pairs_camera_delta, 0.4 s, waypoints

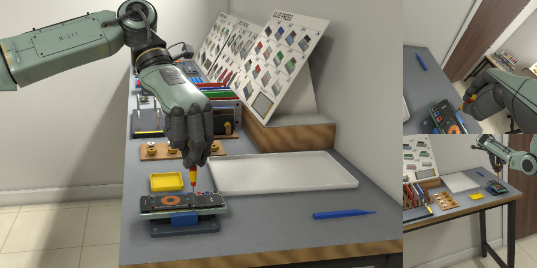R -17 40 718, 6 96 26, 55 19 -81, 1, tips 22 45 148, 31 66 150, 8 62 149, -14 51 69. Base. Camera 425, 0 -94 -35

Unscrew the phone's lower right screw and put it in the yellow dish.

position x=-2 y=+3 z=-2 rotation rx=+0.2 ry=-30.5 rz=-11.9 grip=-1 thumb thumb_x=+1 thumb_y=+6 thumb_z=-2 index index_x=-2 index_y=-6 index_z=-2 middle middle_x=+0 middle_y=+0 middle_z=+0 ring ring_x=+0 ring_y=+0 ring_z=+0
